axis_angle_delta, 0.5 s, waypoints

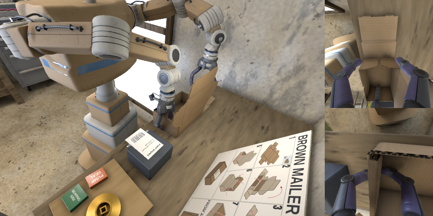R 436 -97 852, 7 -16 -99, 20 97 -14, 4, tips 0 -10 139, 0 11 139. L 501 161 952, -2 -8 -100, 98 -21 0, 83, tips 0 50 146, 0 -50 147. Base. Camera 617 -513 1357, -32 69 -65, 88 47 7

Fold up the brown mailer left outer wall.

right position: -0.3 -0.2 -0.1; rotation: -0.97 0.10 0.23 0.6; gripper: 8.4; thumb: 0.0 -2.9 0.7; index: 0.0 5.2 0.6
left position: -0.3 0.0 0.1; gripper: 8.4; thumb: 0.0 0.0 0.0; index: 0.0 0.0 0.0
base: 0.0 0.0 0.0
